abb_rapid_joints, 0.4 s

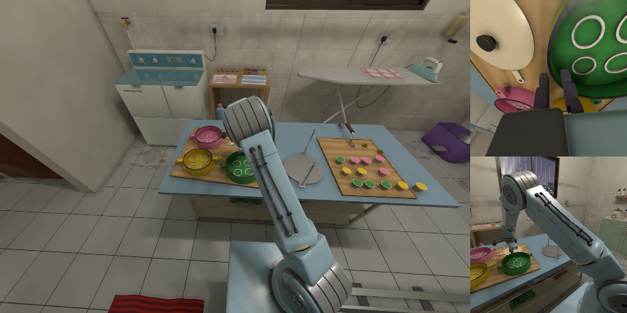R joints -36 46 -28 91 16 48 66, 625 183 81, 15 2 -99, -98 -13 -15, 18. Torso joints 468. Base. Camera 19 188 674, 67 3 -74, 4 -100 0
MoveAbsJ [-36.2,46.4,-28.3,90.7,16.1,47.8,66.1], vmax, fine, tool0;
g_MoveTo 18.0;
Set_torso [467.8];
Set_base [0.0,0.0,0.0];

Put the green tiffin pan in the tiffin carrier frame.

MoveAbsJ [-35.8,47.2,-28.0,90.4,16.6,47.4,66.0], vmax, fine, tool0;
Set_base [0.0,-0.2,0.0];
